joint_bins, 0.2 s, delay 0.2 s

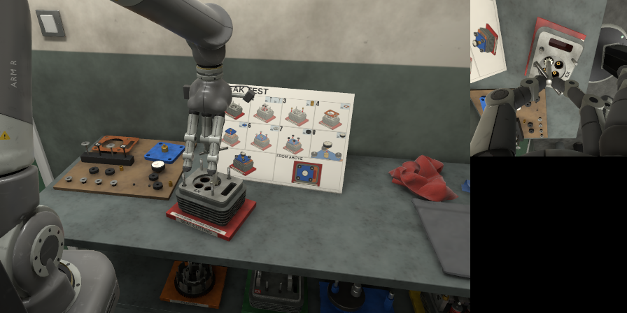R joints 4 14 -32 107 -12 72 133, 472 -255 210, 0 0 -100, -98 21 0, 6, tips 0 -16 175, 30 113 166, 0 14 177, -30 108 171. Torso joints 710. Base. Camera -267 -322 622, 86 1 -52, 1 -100 0

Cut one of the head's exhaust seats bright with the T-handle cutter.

137 127 139 127 124 129 53 0 128 134 124 128 124 130 128 120 120 128 128 128 128 128 128 128
